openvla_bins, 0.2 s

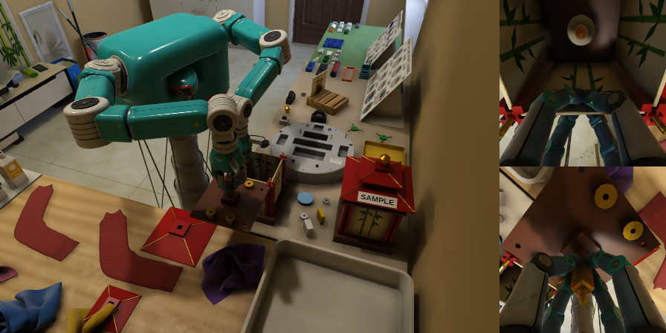R -54 48 852, 3 75 66, -93 -22 29, 7, tips 0 -12 122, 11 0 123, 0 9 123, -10 0 123. L -34 -8 1087, 1 76 65, 40 60 -70, 3, tips 0 7 123, 7 0 122, 0 -9 122, -8 0 123. Base. Camera 872, -2 -75 -66

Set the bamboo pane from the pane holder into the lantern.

128 128 128 128 128 128 0 128 128 128 128 128 129 128 128 129 128 128 128 128 128 128 128 127 128 0 129 139 136 140 126 137 129 116 137 113 126 140 128 128 128
